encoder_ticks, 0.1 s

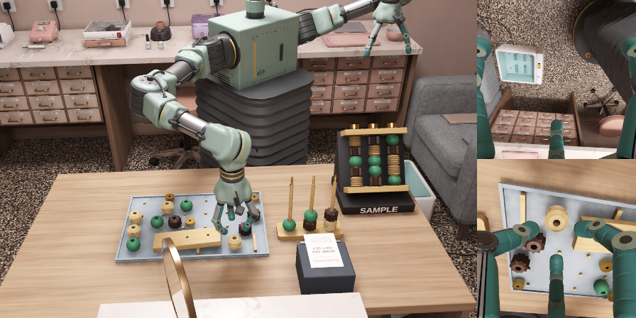R joints 99 64 -109 83 -114 96 -43, 499 -475 85, 0 0 -100, -84 -54 0, 46, tips 0 -31 147, 27 15 147, -27 15 147. L joints 120 58 -81 118 -115 145 -80, 351 285 340, 0 0 -100, 0 -100 0, 142, tips 0 82 147, 71 -41 147, -71 -41 147. Torso joints 324. Base. Camera 1208 -1007 859, -66 52 -54, 62 78 -2
3179,2776,808,2997,756,3136,1557,46,0,-31,147,27,15,147,-27,15,147,3414,2708,1126,3394,735,3694,1141,142,0,82,147,71,-41,147,-71,-41,147,324,0,0,2048

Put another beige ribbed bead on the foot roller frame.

3171,2775,809,2994,757,3127,1560,46,0,-30,146,27,15,147,-26,16,147,3414,2708,1126,3394,735,3694,1141,142,0,82,147,71,-41,147,-71,-41,147,324,0,0,2048
